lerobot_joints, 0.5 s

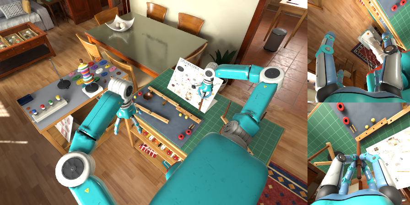R joints 34 113 -46 109 -72 72 -91, 326 -549 301, 0 0 -100, 21 -98 0, 8, tips 0 -11 122, 12 0 123, 0 10 123, -10 0 123. L joints 111 24 -65 73 -71 104 -14, 422 -14 492, 0 0 -100, -1 -100 0, 126, tips 0 73 123, 73 0 123, 0 -73 123, -73 0 123. Torso joints 555. Base. Camera 30 225 1133, 46 -47 -76, -73 -68 -2
{"right_j1.pos": 34.0, "right_j2.pos": 113.3, "right_j3.pos": -46.3, "right_j4.pos": 109.4, "right_j5.pos": -71.9, "right_j6.pos": 72.3, "right_j7.pos": -91.1, "right_grip.pos": 7, "right_thumb_x.pos": 0.0, "right_thumb_y.pos": -11.3, "right_thumb_z.pos": 122.3, "right_index_x.pos": 11.8, "right_index_y.pos": 0.0, "right_index_z.pos": 122.7, "right_middle_x.pos": 0.0, "right_middle_y.pos": 10.5, "right_middle_z.pos": 122.8, "right_ring_x.pos": -10.0, "right_ring_y.pos": 0.0, "right_ring_z.pos": 122.9, "left_j1.pos": 111.3, "left_j2.pos": 24.4, "left_j3.pos": -65.1, "left_j4.pos": 73.4, "left_j5.pos": -70.9, "left_j6.pos": 104.4, "left_j7.pos": -13.5, "left_grip.pos": 100, "left_thumb_x.pos": 0.0, "left_thumb_y.pos": 72.7, "left_thumb_z.pos": 123.1, "left_index_x.pos": 72.8, "left_index_y.pos": 0.0, "left_index_z.pos": 123.1, "left_middle_x.pos": 0.0, "left_middle_y.pos": -72.8, "left_middle_z.pos": 123.1, "left_ring_x.pos": -72.8, "left_ring_y.pos": 0.0, "left_ring_z.pos": 123.1, "t1.pos": 555.1, "forward.pos": 0.0, "left.pos": 0.0, "turn_left.pos": 0.0}

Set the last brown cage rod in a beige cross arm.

{"right_j1.pos": 33.9, "right_j2.pos": 113.8, "right_j3.pos": -46.4, "right_j4.pos": 109.8, "right_j5.pos": -71.6, "right_j6.pos": 71.9, "right_j7.pos": -91.2, "right_grip.pos": 0, "right_thumb_x.pos": 0.0, "right_thumb_y.pos": 0.5, "right_thumb_z.pos": 115.4, "right_index_x.pos": -8.0, "right_index_y.pos": 0.0, "right_index_z.pos": 110.7, "right_middle_x.pos": 1.0, "right_middle_y.pos": -7.6, "right_middle_z.pos": 111.7, "right_ring_x.pos": 8.9, "right_ring_y.pos": 0.0, "right_ring_z.pos": 111.0, "left_j1.pos": 111.4, "left_j2.pos": 24.5, "left_j3.pos": -65.0, "left_j4.pos": 73.8, "left_j5.pos": -70.8, "left_j6.pos": 104.4, "left_j7.pos": -13.2, "left_grip.pos": 100, "left_thumb_x.pos": 0.0, "left_thumb_y.pos": 72.7, "left_thumb_z.pos": 123.1, "left_index_x.pos": 72.8, "left_index_y.pos": 0.0, "left_index_z.pos": 123.1, "left_middle_x.pos": 0.0, "left_middle_y.pos": -72.8, "left_middle_z.pos": 123.1, "left_ring_x.pos": -72.8, "left_ring_y.pos": 0.0, "left_ring_z.pos": 123.1, "t1.pos": 555.1, "forward.pos": -87.2, "left.pos": -0.5, "turn_left.pos": 0.3}
